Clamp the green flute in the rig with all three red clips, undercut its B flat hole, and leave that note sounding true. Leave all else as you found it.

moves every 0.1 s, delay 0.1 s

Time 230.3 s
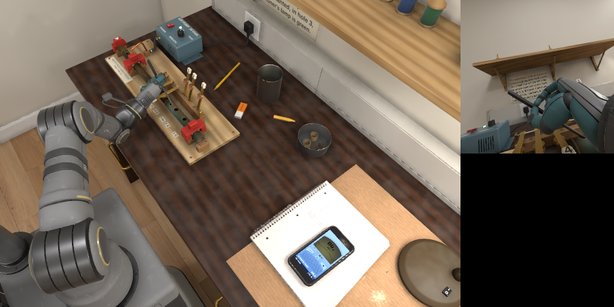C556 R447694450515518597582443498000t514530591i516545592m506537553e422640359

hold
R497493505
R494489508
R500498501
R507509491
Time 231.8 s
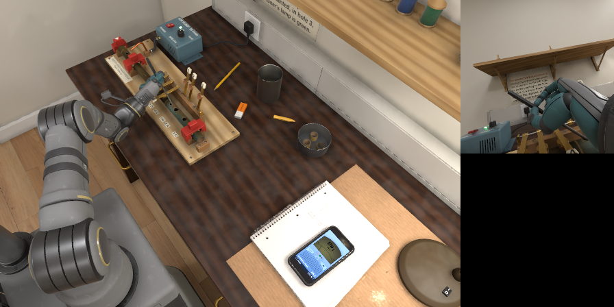C556 R447694450515518597582443498000t514530591i516545592m506537553e422639359

R498495504e496500499
R506507493
R504503496
R497491506
R498495503
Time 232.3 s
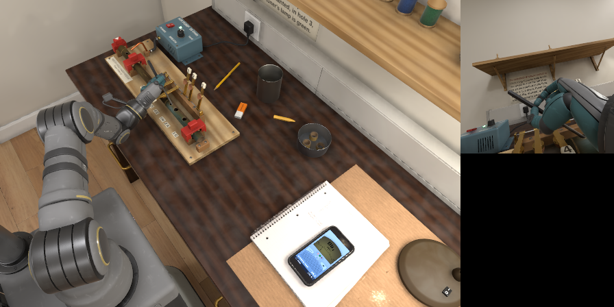C556 R447693451515518597582443498000t514530591i516544592m506537553e421639359

R505507493t503515492i504485488
R503504496
R496492506
R499495503
R506507493
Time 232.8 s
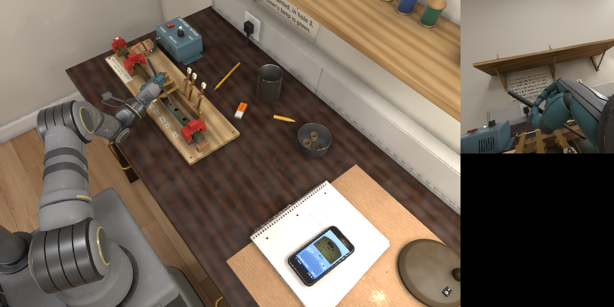C556 R446692452515518597582443498000t514530591i516545592m506537553e421639359

R504503496
R496492506
R498495503
R505507493
R503503496
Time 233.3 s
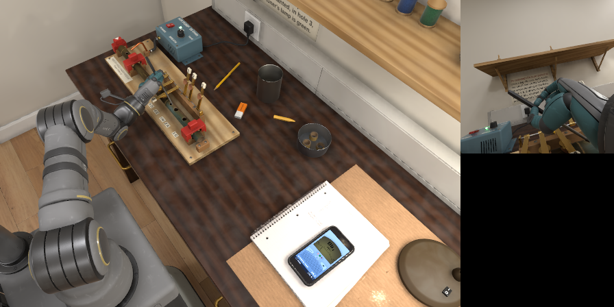C556 R447693451515518597582443498000t514530591i516545592m506537553e422639359

R496492506
R499495503
R506507493
R504504496
R496492506
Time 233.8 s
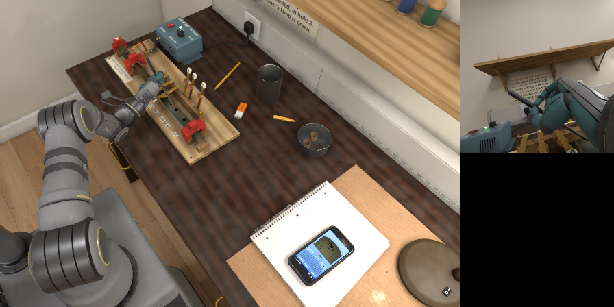C556 R447694450515518597582443498000t514530591i516545592m506537553e422639359

R498495503
R505507493e497503499
R503503496
R496492507
R499495504
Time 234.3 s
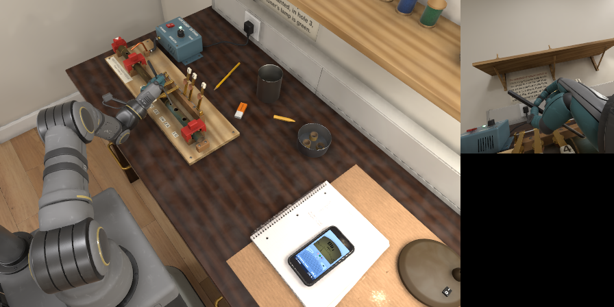C556 R447693451515518597582443498000t514530591i516545592m506537553e421639359

R506507493
R503504496
R496492506
R498495503
R506507493
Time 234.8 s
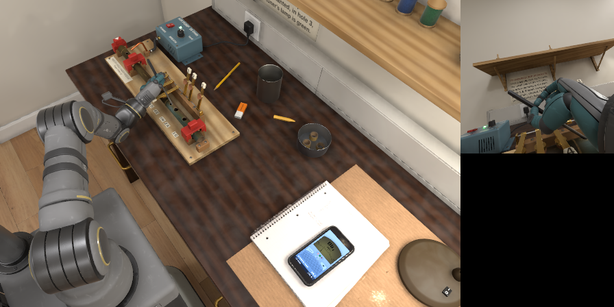C556 R446692452515518597582443498000t514530591i516545592m506537553e421639359

R504504495
R497493505
R496491507
R501500499
R506507493
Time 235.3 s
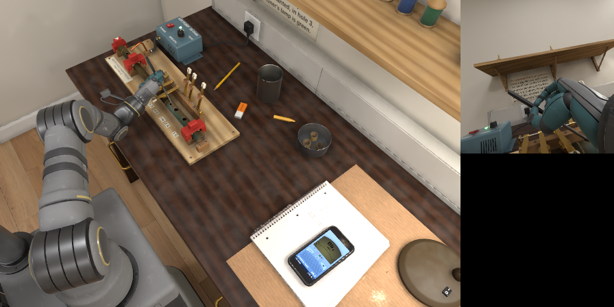C556 R446692452515518597582443498000t514530591i516545592m506537553e421639359

hold
hold
hold
hold
hold
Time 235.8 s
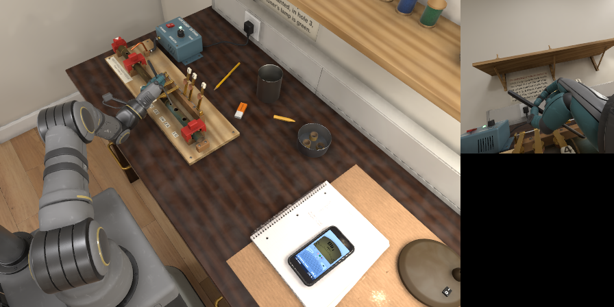C556 R447694450515518597582443498000t514530591i516545592m506537553e422639359

R496493505
R494489509
R500498501
R507509491
R503503497
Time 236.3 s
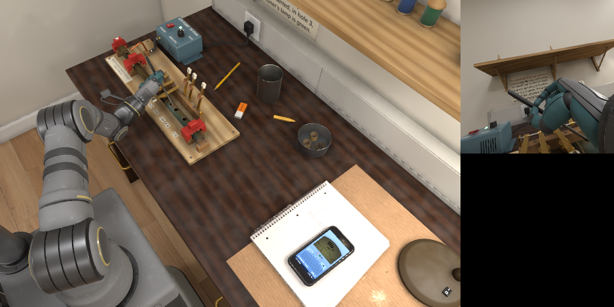C556 R447693451515518597582443498000t514530591i516545592m506537553e422639359

R495490508
R498494504
R505506493
R503503496
R496492506
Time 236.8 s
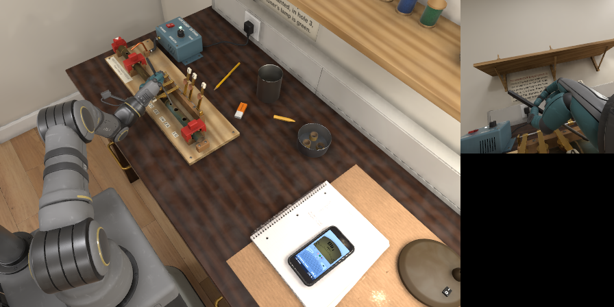C556 R447694450515518597582443498000t514530591i516545592m506537553e422639359

R498496503e495501499
R506507493e498504500
R504504496
R496491506
R498495503
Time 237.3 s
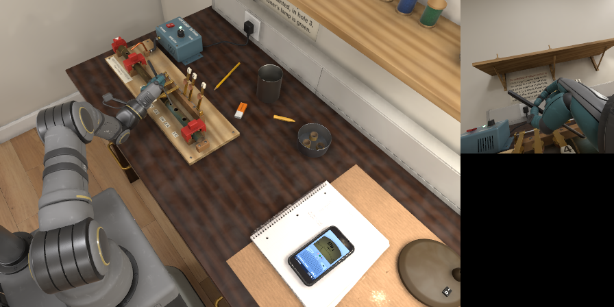C556 R447693452515518597582443498000t514530591i516545592m506537553e421639359

R505507493
R503504496
R496492506
R499495503
R506507493
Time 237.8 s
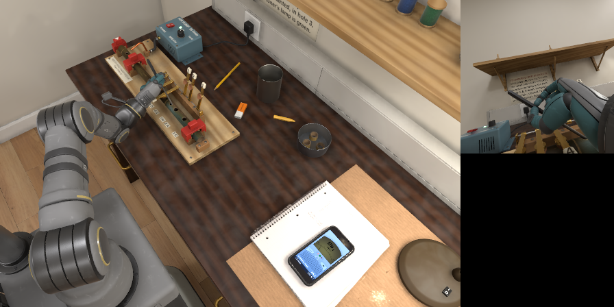C556 R446692452515518597582443498000t514530591i516545592m506537553e421639359

R504503496
R496492506
R498495503
R505507493
R504503496
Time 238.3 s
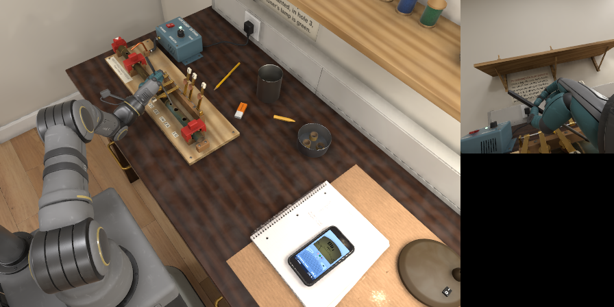C556 R447693451515518597582443498000t514530591i516545592m506537553e422639359

R497492507
R499495504
R505507493
R503503496
R496492506e496499499
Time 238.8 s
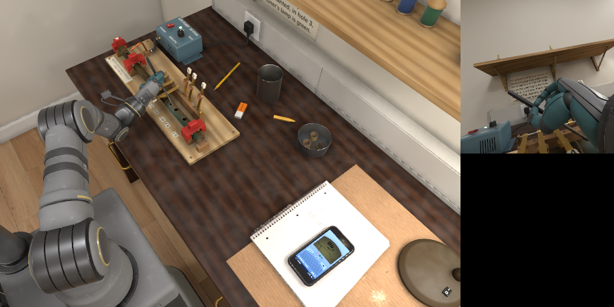C556 R447694450515518597582443498000t514530591i516545592m506537553e422639359

R498495503
R505507493
R503503496
R496492506
R499495503
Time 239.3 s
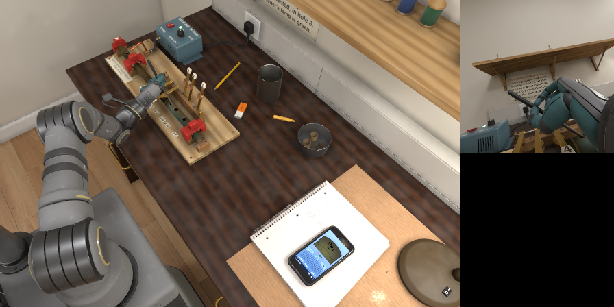C556 R446692452515518597582443498000t514530591i516545592m506537553e421639359

R506507493
R504503496
R496492506
R498495503
R505507493
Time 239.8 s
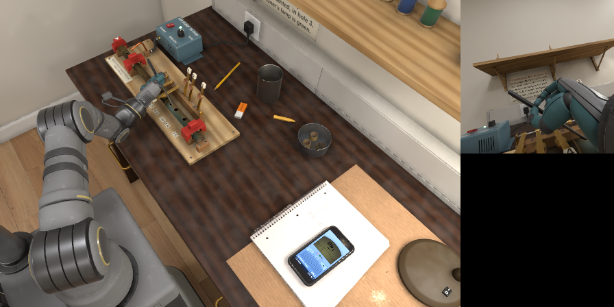C556 R446692452515518597582443498000t514530591i516545592m506537553e421639359

R503504496
R497492506
R499495503
R506507493
R504504495
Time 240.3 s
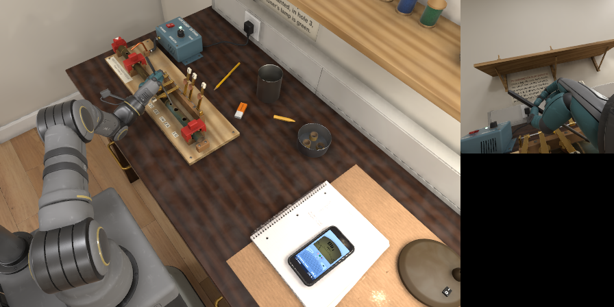C556 R447693451515518597582443498000t514530591i516545592m506537553e422639359

R497493506
R496491507
R501500500
R505507493
hold
